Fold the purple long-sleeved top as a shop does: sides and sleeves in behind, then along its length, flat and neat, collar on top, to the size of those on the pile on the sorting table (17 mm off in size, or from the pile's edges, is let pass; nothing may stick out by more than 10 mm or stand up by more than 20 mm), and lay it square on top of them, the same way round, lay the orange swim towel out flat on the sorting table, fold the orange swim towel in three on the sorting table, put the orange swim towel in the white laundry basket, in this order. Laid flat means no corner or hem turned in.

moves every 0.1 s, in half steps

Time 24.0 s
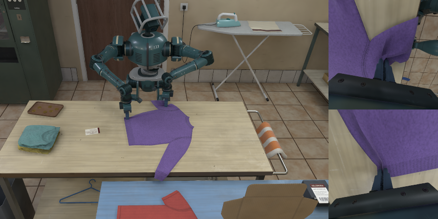C536 R448799621500600500521500402004e397727673 L511799659500600500514500599003e576720689

hold
hold
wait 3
R499496503500502500500 L501496502
R501490506 L502486505502502499500
R503486516500506500500 L503480512500506500500
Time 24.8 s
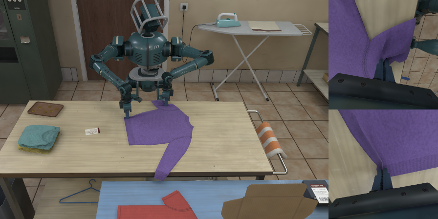C536 R448798622500600500520500402004e396726673 L512797659500600500515500599003e576720689

R504488529500508500500 L505480520500508500500
R506492537500510500500e482484508 L506484524500508500500
R506498541500508500500e484484507 L507490525502508499500
R504500542500508500500e482486508 L508494527502508499500
R504500542500508500500e482490508 L510496526500506500500
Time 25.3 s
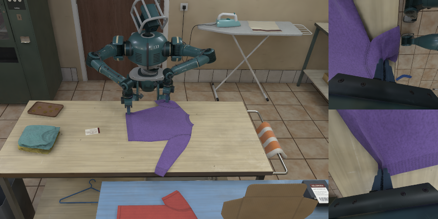C536 R449797632500600500512500401004e392723675 L513794666500600500522500598003e580718692

R504500542502506499500e484492507 L509498525500506500500
R504500542502506499500 L511498524502506499500
R504500542500506500500 L511498524502506499500
R502502543500506500500 L511498524500504500500
R502500543 L511500524500504500500
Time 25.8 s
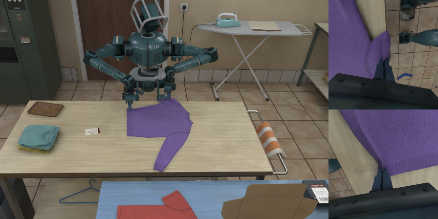C536 R450797642500600500508500400004e387721677 L516793671500600500526500597003e584717695

R502500543500504500500 L511500524500504500500
R504500542500504500500 L511500524500506500500
R503502540501504502500e494490505 L511500524
R502500534501504502500e494490505 L509500520502504499500
R501500526e495492504 L507500515
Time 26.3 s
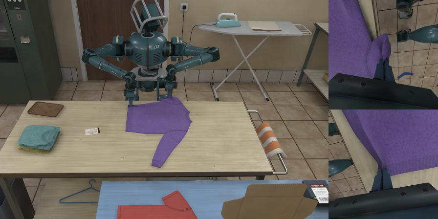C536 R451797654500600500504500400004e385719679 L519793678500600500530499595003e587718699

Le502494504
hold
hold
hold
hold
